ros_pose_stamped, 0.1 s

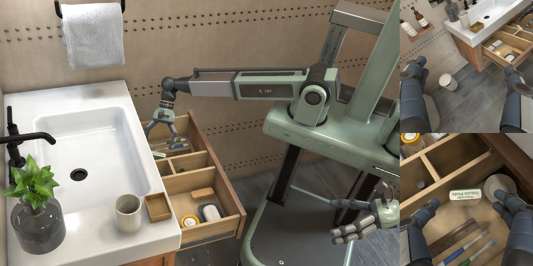R 231 -680 722, 63 15 -77, 24 -97 0, 92, tips 0 -55 145, 12 54 147, -12 54 147. L 568 0 1083, 26 -84 -48, -94 -11 -31, 126, tips 0 75 145, 12 -74 147, -12 -74 147. Camera 1280 -129 1879, -69 -25 -67, -42 90 10
right_pose: {position: {x: 0.2312, y: -0.6804, z: 0.7220}, orientation: {x: -0.933, y: -0.113, z: -0.340, w: 0.040}}
right_gripper: {position: 0.0917}
right_thumb: {thumb_x: 0.0000, thumb_y: -0.0551, thumb_z: 0.1454}
right_index: {index_x: 0.0115, index_y: 0.0537, index_z: 0.1468}
right_middle: {middle_x: -0.0115, middle_y: 0.0537, middle_z: 0.1468}
left_pose: {position: {x: 0.5681, y: 0.0003, z: 1.0826}, orientation: {x: 0.588, y: -0.629, z: 0.457, w: 0.224}}
left_gripper: {position: 0.1261}
left_thumb: {thumb_x: 0.0000, thumb_y: 0.0752, thumb_z: 0.1454}
left_index: {index_x: 0.0115, index_y: -0.0741, index_z: 0.1465}
left_middle: {middle_x: -0.0115, middle_y: -0.0741, middle_z: 0.1465}

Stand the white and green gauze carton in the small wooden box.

right_pose: {position: {x: 0.2426, y: -0.6762, z: 0.6964}, orientation: {x: -0.933, y: -0.113, z: -0.340, w: 0.040}}
right_gripper: {position: 0.0804}
right_thumb: {thumb_x: 0.0000, thumb_y: -0.0487, thumb_z: 0.1454}
right_index: {index_x: 0.0115, index_y: 0.0497, index_z: 0.1468}
right_middle: {middle_x: -0.0115, middle_y: 0.0497, middle_z: 0.1468}
left_pose: {position: {x: 0.5680, y: 0.0003, z: 1.0826}, orientation: {x: 0.588, y: -0.628, z: 0.457, w: 0.225}}
